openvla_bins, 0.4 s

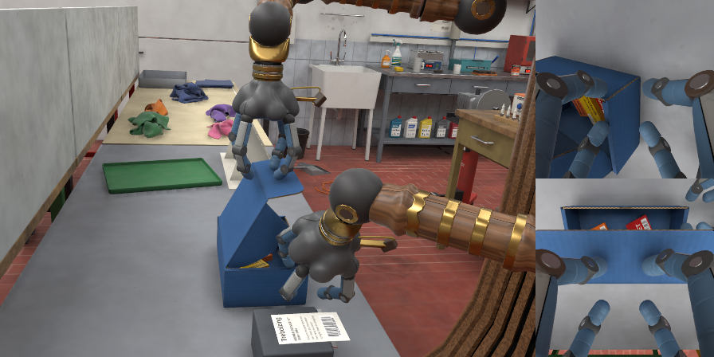R -12 -24 1015, -6 94 33, -60 23 -77, 63, tips 0 -42 179, 42 0 179, 0 41 178, -41 0 179. L 74 187 937, -20 57 80, 72 63 -28, 64, tips 0 42 179, 41 0 179, 1 -42 179, -41 0 179. Base. Camera 558, 6 -94 -33

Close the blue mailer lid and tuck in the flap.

151 153 141 128 128 128 83 128 128 128 128 128 128 128 128 128 128 128 128 128 128 128 128 128 128 81 128 128 128 128 128 128 128 128 128 128 128 128 128 128 128
